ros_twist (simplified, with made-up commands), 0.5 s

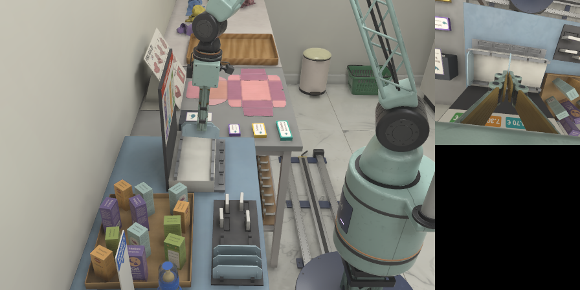R 620 -154 164, 8 3 -100, 0 100 3, 1. Camera 556 1067 914, 1 -83 -56, -100 -1 0

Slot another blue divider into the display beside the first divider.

twist: {linear: {x: 0.029, y: -0.104, z: -0.062}, angular: {x: 0.00, y: -0.04, z: 0.01}}
gripper: {position: 0.000}
